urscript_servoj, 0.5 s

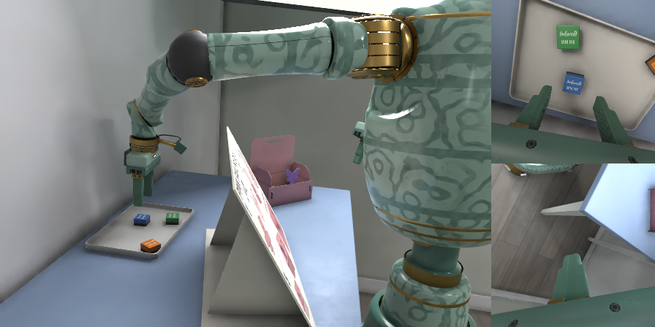R joints 67 49 -83 88 114 -72 49, 477 -219 81, -2 42 -91, -3 91 42, 0. L joints 84 71 -109 76 110 -69 78, 440 541 78, 4 3 -100, -80 60 -1, 58. Torso joints 379. Base. Camera -517 836 467, 82 -50 -29, -51 -86 5
servoj([1.1630, 0.8627, -1.4473, 1.5317, 1.9963, -1.2586, 0.8523]) # right
rq_move(255) # right
servoj([1.4716, 1.2329, -1.9012, 1.3279, 1.9238, -1.2089, 1.3652]) # left
rq_move(121) # left
set_torso([0.379])
set_base([0.000, 0.000, 0.0000])

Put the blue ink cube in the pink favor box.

servoj([1.1629, 0.8635, -1.4473, 1.5330, 1.9958, -1.2582, 0.8526]) # right
servoj([1.3668, 1.1547, -1.8972, 1.2109, 1.9314, -1.1089, 1.2914]) # left
set_base([0.000, 0.000, 0.0002])
